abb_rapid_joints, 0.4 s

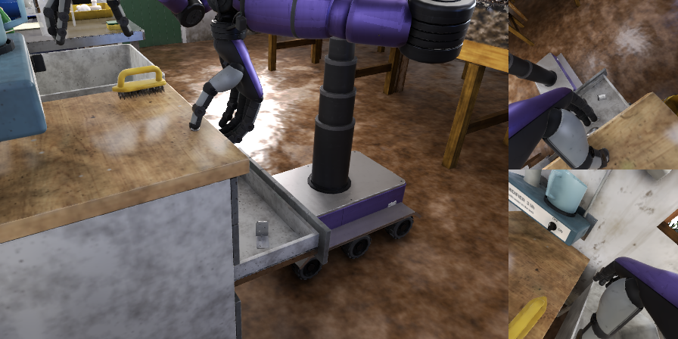R joints 67 5 -35 87 19 -105 36, 911 -97 1041, 0 0 -100, 100 0 0, 168, tips 26 -18 216, 37 182 218, 7 183 219, -22 184 213, -49 181 180. L joints 77 49 -76 112 78 -94 -119, 719 348 856, 63 0 -78, 78 0 63, 85, tips 26 -26 218, 37 -137 219, 7 -137 219, -22 -138 213, -48 -142 191. Torso joints 417. Camera 1085 1249 1312, -41 -76 -51, -88 48 0
T_ROB_R: MoveAbsJ [66.7,5.1,-34.8,86.8,18.7,-104.8,35.6], vmax, fine, tool0;
T_ROB_R: g_MoveTo 168.0;
T_ROB_R: Set_thumb [26.1,-18.5,216.2];
T_ROB_R: Set_index [36.9,182.3,218.3];
T_ROB_R: Set_middle [6.9,183.1,219.3];
T_ROB_R: Set_ring [-21.9,183.8,212.8];
T_ROB_R: Set_little [-49.1,180.7,180.0];
T_ROB_L: MoveAbsJ [77.0,48.9,-76.4,111.9,77.8,-93.7,-118.8], vmax, fine, tool0;
T_ROB_L: g_MoveTo 85.0;
T_ROB_L: Set_thumb [26.5,-25.6,217.6];
T_ROB_L: Set_index [36.5,-136.6,219.4];
T_ROB_L: Set_middle [7.2,-137.1,219.2];
T_ROB_L: Set_ring [-21.6,-138.2,212.7];
T_ROB_L: Set_little [-47.8,-141.7,190.9];
Set_torso [417.2];

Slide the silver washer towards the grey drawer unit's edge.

T_ROB_R: MoveAbsJ [66.8,5.1,-34.8,86.8,18.7,-104.8,35.5], vmax, fine, tool0;
T_ROB_L: MoveAbsJ [76.0,50.9,-76.2,117.0,77.7,-94.0,-115.9], vmax, fine, tool0;
T_ROB_L: g_MoveTo 83.1;
T_ROB_L: Set_thumb [26.4,-27.9,217.6];
T_ROB_L: Set_index [36.5,-136.7,219.4];
T_ROB_L: Set_middle [7.2,-137.0,219.2];
T_ROB_L: Set_ring [-21.7,-138.4,212.7];
T_ROB_L: Set_little [-47.8,-141.8,191.0];
